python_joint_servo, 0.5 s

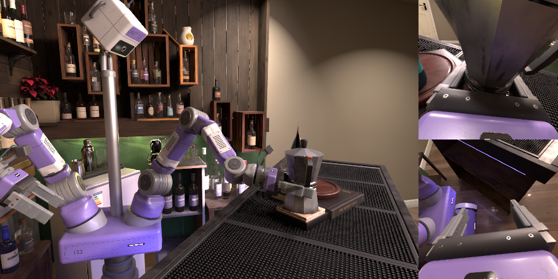R joints -6 16 -6 91 30 78 77, 436 -85 102, -5 74 -68, 99 10 3, 94. L joints 39 12 10 105 43 -47 130, 473 613 110, 50 85 -16, 86 -51 0, 84. Torso joints 130. Camera 1101 170 360, -96 22 -15, 22 97 -1
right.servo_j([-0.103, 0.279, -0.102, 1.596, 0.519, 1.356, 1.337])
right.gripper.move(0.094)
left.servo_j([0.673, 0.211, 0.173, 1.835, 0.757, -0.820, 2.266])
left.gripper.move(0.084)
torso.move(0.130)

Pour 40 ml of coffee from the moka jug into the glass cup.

right.servo_j([-0.102, 0.278, -0.102, 1.597, 0.519, 1.356, 1.335])
left.servo_j([0.709, 0.029, 0.171, 1.990, 0.623, -0.682, 2.370])
left.gripper.move(0.074)
